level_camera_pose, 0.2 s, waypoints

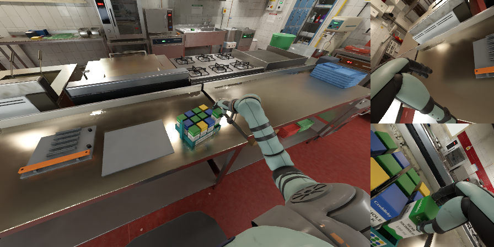R 192 426 514, 0 95 32, -55 -27 79, 40, tips 12 17 106, 19 69 107, 3 69 109. L -612 233 89, 0 100 0, 88 0 -47, 81, tips 13 10 103, 18 -89 104, 3 -90 105. Base. Head -22 41. Camera 568, 2 71 71, 100 -3 0
R548607378500595532445473579040t500500500i500500500m500500500 L347558272500600500588500453081t500500500i500500500m500500500 B500500500 E500500

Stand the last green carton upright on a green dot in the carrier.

R548612378499594533442473577025t501514498i500494500m500495499 E501500
